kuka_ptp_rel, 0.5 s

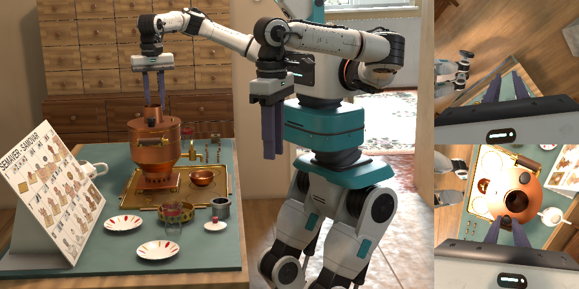R joints 123 41 -112 86 -66 92 149, 499 -249 263, 0 1 -100, 95 -32 0, 31. L joints 120 50 -110 62 105 -102 -50, 530 433 286, 0 0 -100, 87 50 0, 31. Torso joints 330. Base. Camera 1266 1472 675, -48 -83 -28, -86 51 -4

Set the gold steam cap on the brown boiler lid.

R: PTP_REL {A1 2.76, A2 1.30, A3 0.18, A4 0.07, A5 0.64, A6 3.80, A7 1.60}
R: GRIP(35.0)
L: PTP_REL {A1 0.03, A2 0.01, A3 0.01, A4 0.06, A5 0.00, A6 -0.01, A7 0.05}
